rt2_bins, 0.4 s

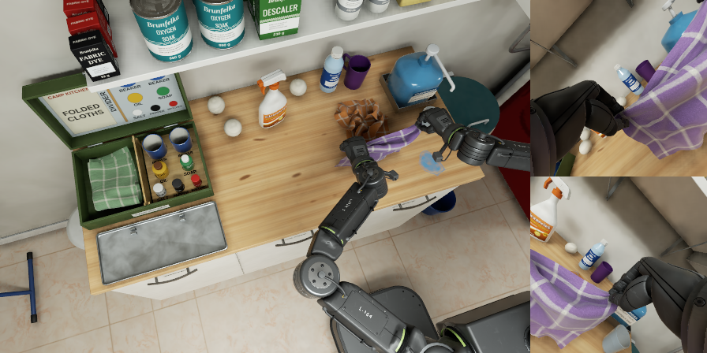R 653 -76 1121, 41 4 -91, 91 8 41, 0, tips 13 30 104, 17 38 104, 5 39 105, -10 39 102, -23 40 92. L 656 126 1069, 40 -6 -91, -90 14 -41, 0, tips 13 -28 104, 18 -40 105, 2 -39 106, -11 -38 102, -23 -40 92. Base. Camera 270 540 2077, 35 -12 -93, -30 -95 1

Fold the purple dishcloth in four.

0 114 127 105 129 127 129 255 128 128 128 128 128 128 128 128 128 128 128 128 128 128 128 118 128 107 129 128 129 255 128 128 128 128 128 128 128 128 128 128 128 128 128 128 128 128 128 128
